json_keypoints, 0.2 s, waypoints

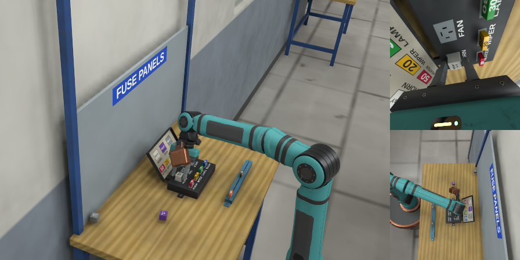R 518 -358 920, 15 33 -93, -91 41 0, 38. Camera 617 1121 2108, -8 -83 -55, -100 4 9
{"arm": {"points": [500.3, -396.9, 1031.9, 544.3, -369.5, 919.9, 491.4, -345.6, 920.0]}}

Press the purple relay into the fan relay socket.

{"arm": {"points": [501.1, -387.0, 1061.5, 546.2, -361.4, 949.4, 494.4, -335.2, 949.6]}}
